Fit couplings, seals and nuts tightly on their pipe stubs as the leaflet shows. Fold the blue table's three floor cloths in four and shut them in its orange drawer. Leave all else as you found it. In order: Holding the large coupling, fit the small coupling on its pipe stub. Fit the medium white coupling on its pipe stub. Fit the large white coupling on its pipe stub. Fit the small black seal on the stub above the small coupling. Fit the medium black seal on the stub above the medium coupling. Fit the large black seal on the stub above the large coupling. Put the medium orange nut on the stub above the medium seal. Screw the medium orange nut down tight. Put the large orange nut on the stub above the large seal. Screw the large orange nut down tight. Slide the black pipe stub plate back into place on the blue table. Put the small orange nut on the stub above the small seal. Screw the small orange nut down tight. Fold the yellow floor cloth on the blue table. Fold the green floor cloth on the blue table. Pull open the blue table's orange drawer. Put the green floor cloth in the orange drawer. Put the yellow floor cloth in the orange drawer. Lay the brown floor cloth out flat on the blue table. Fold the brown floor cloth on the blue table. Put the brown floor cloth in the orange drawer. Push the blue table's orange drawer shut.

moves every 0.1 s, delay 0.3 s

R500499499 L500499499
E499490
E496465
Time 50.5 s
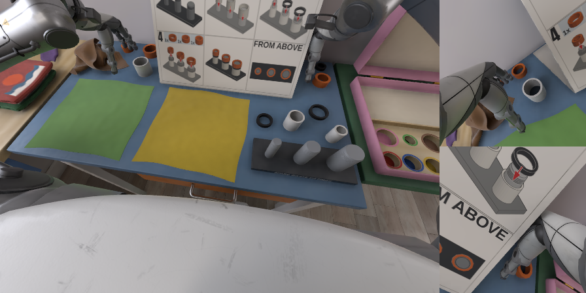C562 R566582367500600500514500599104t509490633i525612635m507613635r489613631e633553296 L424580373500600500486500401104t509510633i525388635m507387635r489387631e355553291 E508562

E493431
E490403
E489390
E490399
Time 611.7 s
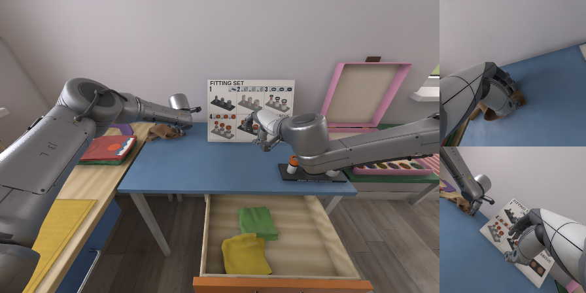C538 R528579371483587547471450582040t514523634i526579636m507579635r489543571e627528301 L447619434499600502551502414019t516465633i525429635m507430634r489455563e427537332 E500538

Lt500494498
Lt499496500m500502500r500499498
Lt499498500i500502500m500502500
Lt499498500r500499499
Lt499497500i500503500m500502500
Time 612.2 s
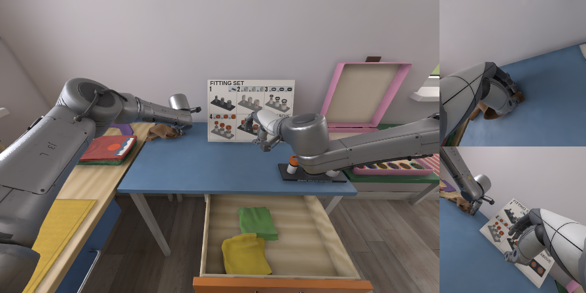C538 R528579371483587547471450582040t514523634i526579636m507579635r489543571e627528301 L447619434499600502551502414008t517459631i525434634m507434633r489454562e427537332 E500538

Lt499497500m500502500
Lt499497500i500503500m500503500
Lt499497499
Lt500496498i500503499m500503499
Lt500496498i500504499
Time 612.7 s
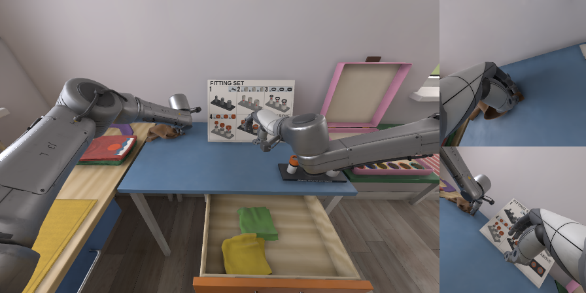C538 R528579371483587547471450582040t514523634i526579636m507579635r489543571e627528301 L447619434499600502551502414002t518455632i525437634m507437634r489453560e427537332 E500538

Lt500496499
Lt500496499
Lt500495499
Lt500495498
Lt500495498m500503499
L500499498t500495498
L500497499t500495499
L499495499t500495499m499502500
L500492498t500495499
L500490497t500495498i499504499m500503499
L500490498t500494498
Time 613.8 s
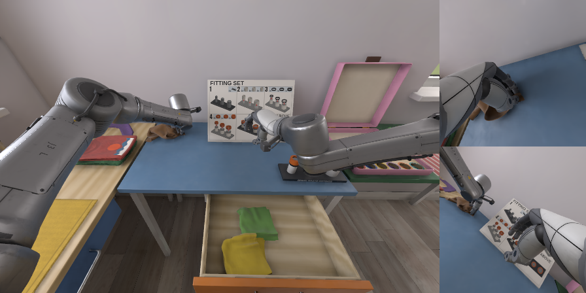C538 R528579371483587547471450582040t514523634i526579636m507579635r489543571e627528301 L447618434499600502551502414000t518455632i525438635m507439633r489453560e427537332 E500538

L500488497501501501500t500494498
L501485495502502501500t500494498
L502483492502502501500t500494498m499503499
L502481492503503501500t500494498
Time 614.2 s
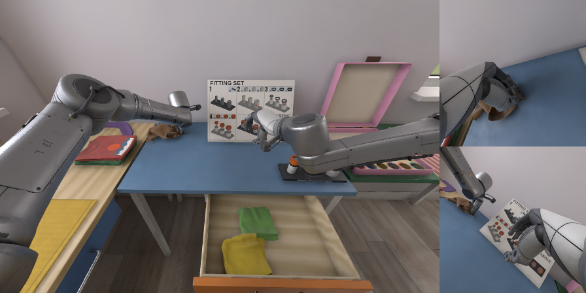C538 R528579371483587547471450582040t514523634i526579636m507579635r489543571e627528301 L447615434499600502551502414000t518455633i525438635m507440634r489453560e426535332 E500538

L503481492503503502500t500494498
L502482492503503502500t500494498i499505499e497486496
L503482492502503501500t500494498e497487496
L502481492502503501500t500494498m500503499e496487496
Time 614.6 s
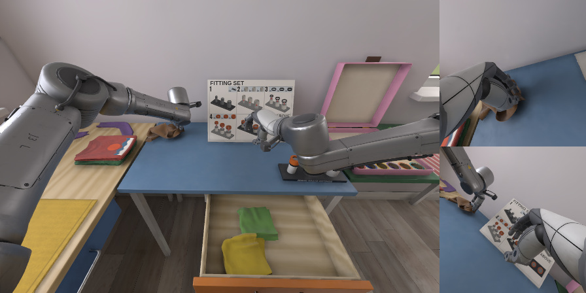C538 R528579371483587547471450582040t514523634i526579636m507579635r489543571e627528301 L448609432497600505548506413000t518455633i525438635m506440634r489453560e423529330 E500538

L502481492503503501500t500493498
L503482491503503501500t500493498
L503482489503503501500t500493497i500505498
L504480487504504502500t500493497m500504498
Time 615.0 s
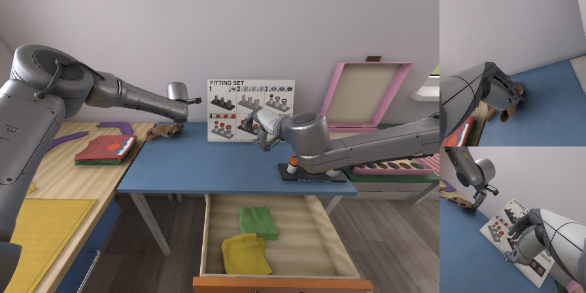C538 R528579371483587547471450582040t514523634i526579636m507579635r489543571e627528301 L449601429495599510544511411000t518456633i525439635m506440634r489453560e420522328 E500538

L504478485504505502500t500493497
L505478483504505501500t500492498e490484490
L505478483504504501500t500492498e491484490
L505479484504504501500t500492498e491486490
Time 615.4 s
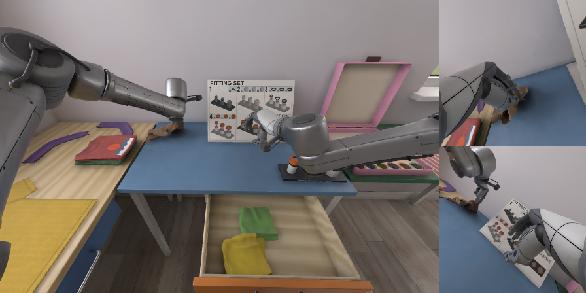C538 R528579371483587547471450582040t514523634i526579636m507579635r489543571e627528301 L451594425493599515540517410000t518456633i526439635m506440634r489453560e416515324 E500538

L505479484504505501500t500493498e491488491
L504479484505505501500t500493498e490488490
L504479483505505502500t500493498m500504499
L504479483504504502500t500493497
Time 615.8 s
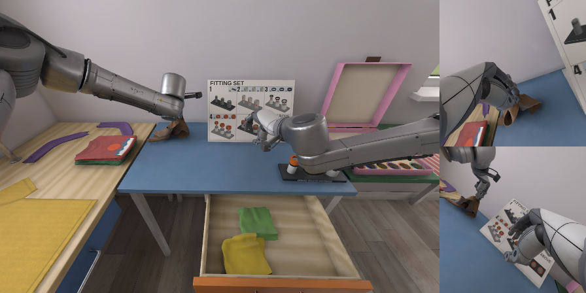C538 R528579371483587547471450582040t514523634i526579636m507579635r489543571e627528301 L453585419493597522533523409000t518455633i526439635m507440634r489453560e411508320 E500538

L505479484504504501500t500492497i499506498
L505478484504505501500t500492497
L504479484504505501500t500492497
L505479484504504501500t500492497
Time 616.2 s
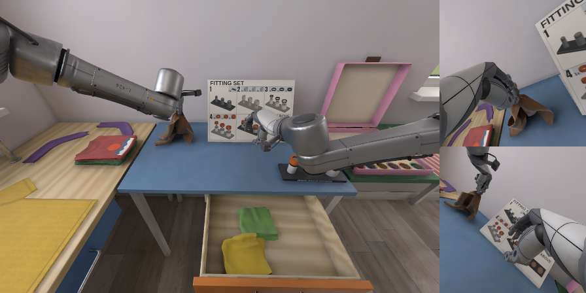C538 R528579371483587547471450582040t514523634i526579636m507579635r489543571e627528301 L455576413492595530526531409000t518455633i526439635m507441635r489453560e406503315 E500538

L505479484504504501500t500492497e494490490
L505478485505505501500t500492497e494490489
L505477485505505501500t500492497
L505478485504504500500t500492497
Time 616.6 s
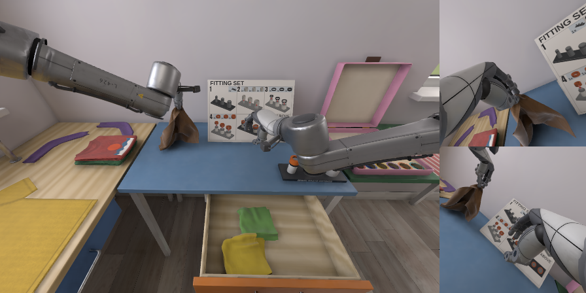C538 R528579371483587547471450582040t514523634i526579636m507579635r489543571e627528301 L457567407493593536520537409000t518455633i526440635m507441635r489453560e401499310 E500538

L504478485504504500500t500492497
L505479485505505500500t500492497
L505478485505505501500t500492497
L505478485505505501500t500492497e494493490
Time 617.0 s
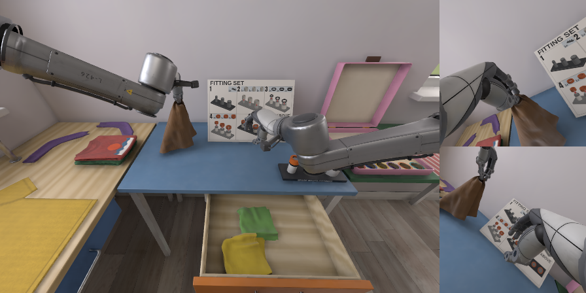C538 R528579371483587547471450582040t514523634i526579636m507579635r489543571e627528301 L460558401494590543513544411000t518455633i526440635m507441635r489453560e398494305 E500538

L505478485505504500500t500492497e495492489
L505478485505504500500t500492497
L505479485504504500500t500492497
L505478485504505501500t500492497
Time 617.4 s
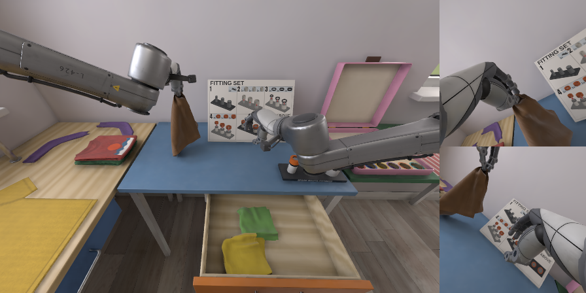C538 R528579371483587547471450582040t514523634i526579636m507579635r489543571e627528301 L462549396496587550507550414000t518455633i526440635m507441635r489453560e394492300 E500538

L503483488504504501500t500492497
L501491494t500492497
Lt500492497
Lt500492497
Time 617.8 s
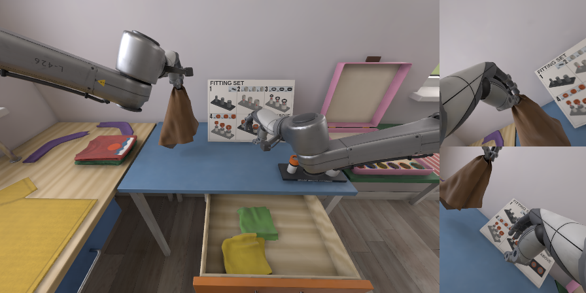C538 R528579371483587547471450582040t514523634i526579636m507579635r489543571e627528301 L464540390499583556501556417000t518455633i526440635m507441635r489453560e391489295 E500538

L500499499t500492497
Lt500492497
L500498498t500492497
L500498498t500492497
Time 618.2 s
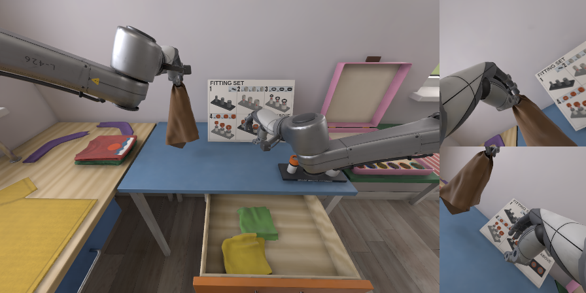C538 R528579371483587547471450582040t514523634i526579636m507579635r489543571e627528301 L465538389500582557499557418000t518455633i526440635m507441635r489453560e390489294 E500538

L500498498t500492497
Lt500492497
Lt500492497
Lt500492497
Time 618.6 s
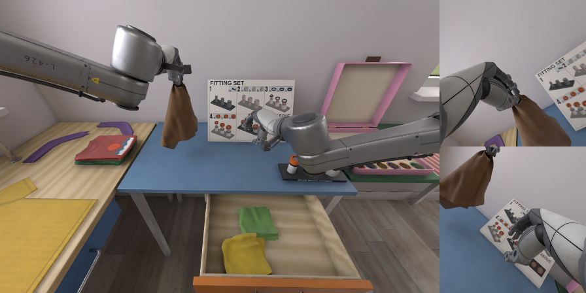C538 R528579371483587547471450582040t514523634i526579636m507579635r489543571e627528301 L465538389500582557499557418000t518455633i526440635m507441635r489453560e390489294 E500538

Lt500492497
Lt500492497
Lt500492497
Lt500492497
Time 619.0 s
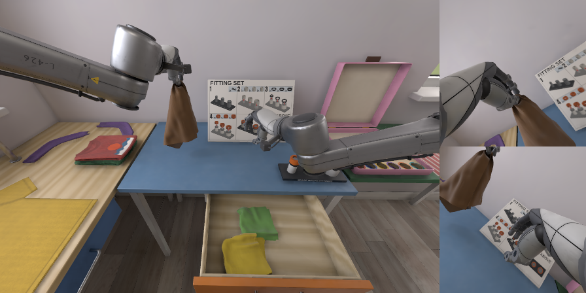C538 R528579371483587547471450582040t514523634i526579636m507579635r489543571e627528301 L465538389500582557499557418000t518455633i526440635m507441635r489453560e390489294 E500538

Lt500492497
Lt500492497
Lt500492497
Lt500492497
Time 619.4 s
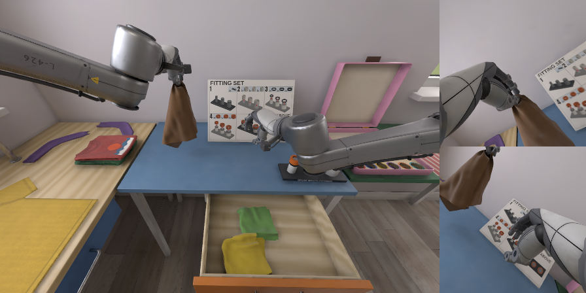C538 R528579371483587547471450582040t514523634i526579636m507579635r489543571e627528301 L465538389500582557499557418000t518455633i526440635m507441635r489453560e390489294 E500538

Lt500492497
Lt500492497
Lt500492497
Lt500492497
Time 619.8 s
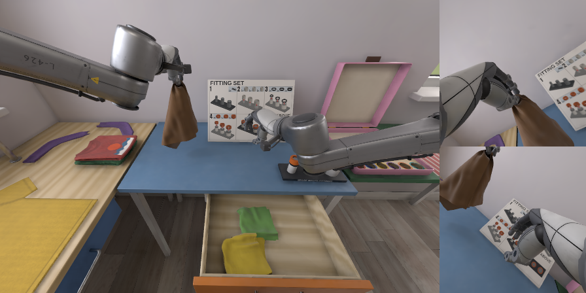C538 R528579371483587547471450582040t514523634i526579636m507579635r489543571e627528301 L465538389500582557499557418000t518455633i526440635m507441635r489453560e390489294 E500538

Lt500492497
Lt500492497
Lt500492497
Lt500492497
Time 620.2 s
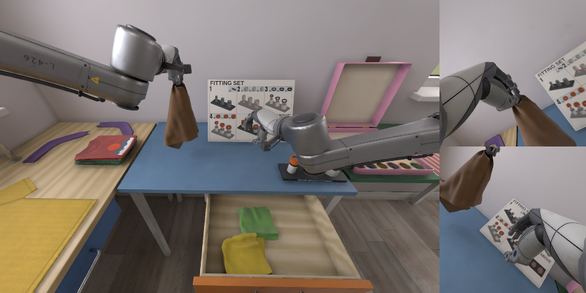C538 R528579371483587547471450582040t514523634i526579636m507579635r489543571e627528301 L465538389500582557499557418000t518455633i526440635m507441635r489453560e390489294 E500538

Lt500492497
Lt500492497
Lt500492497
Lt500492497
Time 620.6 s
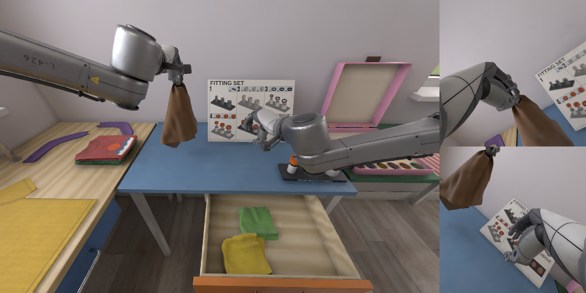C538 R528579371483587547471450582040t514523634i526579636m507579635r489543571e627528301 L465538389500582557499557418000t518455633i526440635m507441635r489453560e390489294 E500538

Lt500492497
Lt500492497
Lt500492497
Lt500492497
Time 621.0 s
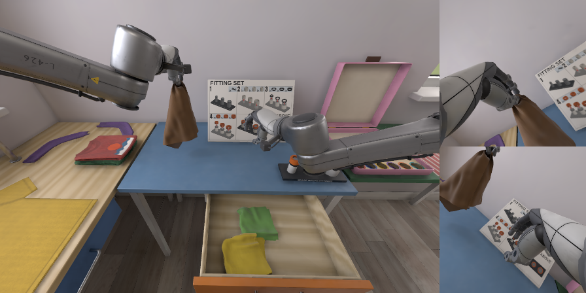C538 R528579371483587547471450582040t514523634i526579636m507579635r489543571e627528301 L465538389500582557499557418000t518455633i526440635m507441635r489453560e390489294 E500538

Lt500492497
Lt500492497
Lt500492497
Lt500492497
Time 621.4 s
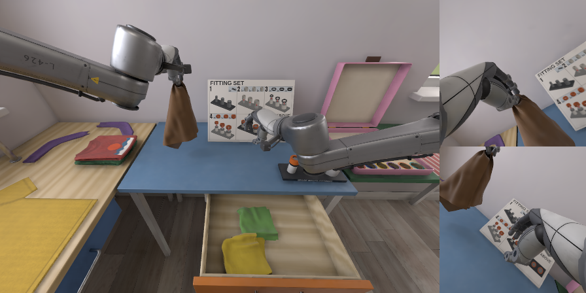C538 R528579371483587547471450582040t514523634i526579636m507579635r489543571e627528301 L465538389500582557499557418000t518455633i526440635m507441635r489453560e390489294 E500538

Lt500492497
Lt500492498
Lt500492498
Lt500492497
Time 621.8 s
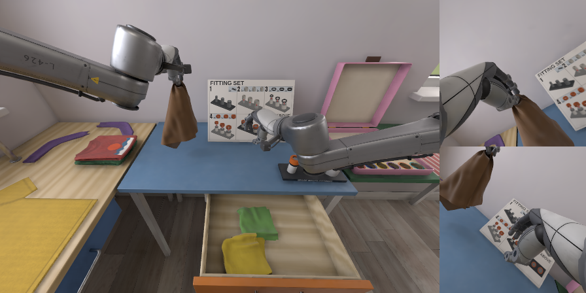C538 R528579371483587547471450582040t514523634i526579636m507579635r489543571e627528301 L465538389500582557499557418000t518455633i526440635m507441635r489453560e390489294 E500538

Lt500492497
Lt500492497
Lt500492497
Lt500492497
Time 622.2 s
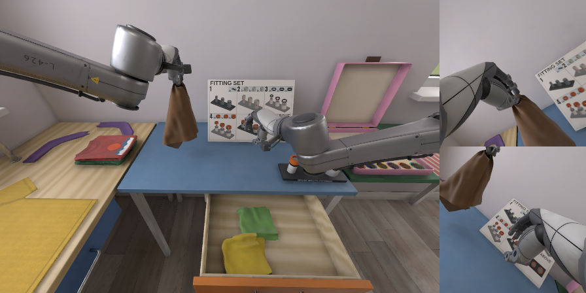C538 R528579371483587547471450582040t514523634i526579636m507579635r489543571e627528301 L465538389500582557499557418000t518455633i526440635m507441635r489453560e390489294 E500538

Lt500492497
Lt500492497
Lt500492497
Lt500492497
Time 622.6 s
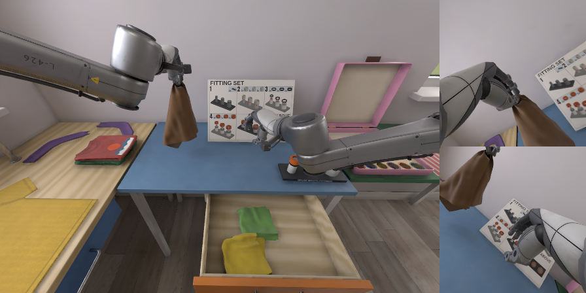C538 R528579371483587547471450582040t514523634i526579636m507579635r489543571e627528301 L465538389500582557499557418000t518455633i526440635m507441635r489453560e390489294 E500538

Lt500492497
Lt500492497
Lt500492497
Lt500492497
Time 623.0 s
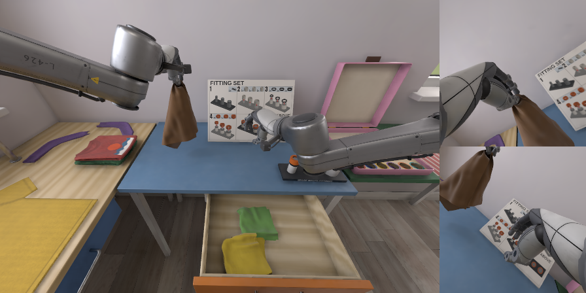C538 R528579371483587547471450582040t514523634i526579636m507579635r489543571e627528301 L465538389500582557499557418000t518455633i526440635m507441635r489453560e390489294 E500538

Lt500492497
L497499499500505500500t500492497
L494499499500511500500t500492497
L490499499500514499500t500492497e477512489
L490499499500515499500t500492497
L491499499500515500500t500492497
L491499499500515500500t500492497
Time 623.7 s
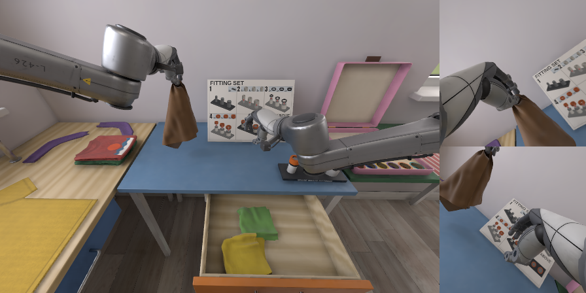C538 R528579371483587547471450582040t514523634i526579636m507579635r489543571e627528301 L464537389505582557492557418000t518455633i526440635m507441635r489453560e386491292 E500538

L491499499500516500500t500492497
L491498500500516499500t500492497
L491499500500515499500t500492497
L491499500500515499500t500492497
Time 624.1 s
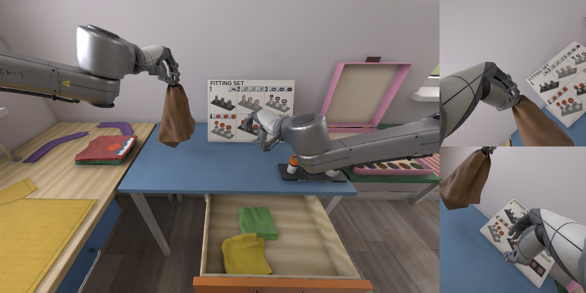C538 R528579371483587547471450582040t514523634i526579636m507579635r489543571e627528301 L461538389517582554475557422000t518455633i526440635m507441635r489453560e377496287 E500538

L491499500500515500500t500492497
L491498499500515500500t500492497
L492499499500515500500t500492497
L492499500500515499500t500492497
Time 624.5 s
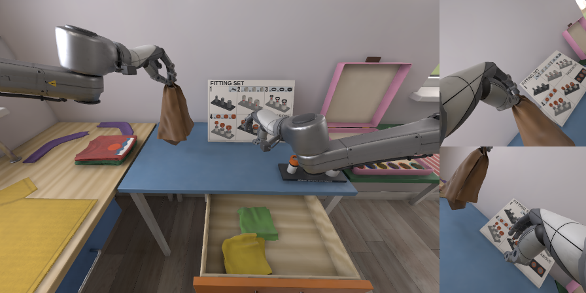C538 R528579371483587547471450582040t514523634i526579636m507579635r489543571e627528301 L458538389529582549459557429000t518455633i526440635m507441635r489453560e371501284 E500538

L492499501500515499500t500492497
L492499500500515500500t500492497
L492499500500515500500t500492497
L493498500500515500500t500492497e503507511
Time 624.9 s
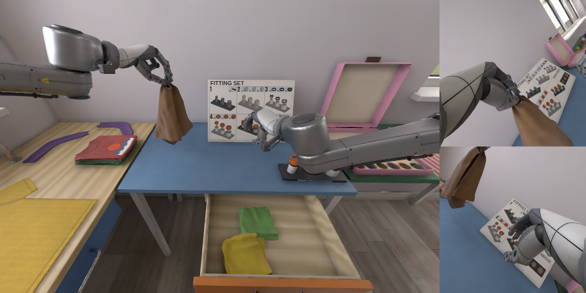C538 R528579371483587547471450582040t514523634i526579636m507579635r489543571e627528301 L455538389539582542444557440000t518455633i526440635m507441635r489453560e369503283 E500538

L493499500500515500500t500492497e504508513
L492500500500515500500t500492497e507506515
L493499500500515499500t500492497
L493499501499515499500t500492497
